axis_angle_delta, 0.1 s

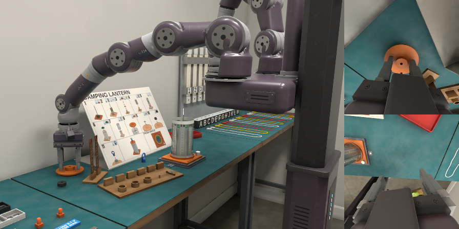R 338 -298 218, -1 0 -100, 27 -96 0, 94. L 587 306 25, 0 1 -100, -70 -71 -1, 46. Base. Camera -304 978 407, 56 -81 -18, -82 -57 2

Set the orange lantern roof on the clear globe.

left position: 0.0 0.0 0.0; rotation: -0.04 1.00 0.00 0.1; gripper: 0.6
base: 0.0 0.0 0.0
